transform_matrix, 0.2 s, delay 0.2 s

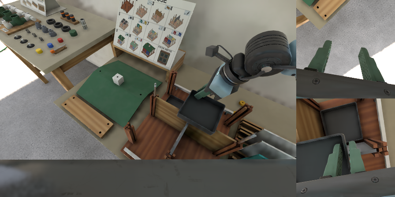R 447 -187 953, 20 30 -93, 82 -57 -1, 14. L 424 410 1103, -1 1 -100, -100 -2 1, 50. Base. Head 0 56. Camera 180 0 1312, 57 0 -83, 0 -100 0
right matrix: 0.537 0.820 0.199 0.447 0.765 -0.572 0.295 -0.187 0.356 -0.006 -0.934 0.953; gripper: 0.014
left matrix: 0.017 -1.000 -0.008 0.424 -1.000 -0.017 0.007 0.410 -0.007 0.008 -1.000 1.103; gripper: 0.050
base: 0.000 0.000 0.000
head: -0.002 0.970

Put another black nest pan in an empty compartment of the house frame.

right matrix: 0.536 0.820 0.201 0.453 0.764 -0.573 0.298 -0.179 0.359 -0.006 -0.933 0.954
left matrix: 0.017 -1.000 -0.008 0.423 -1.000 -0.017 0.006 0.410 -0.007 0.008 -1.000 1.104
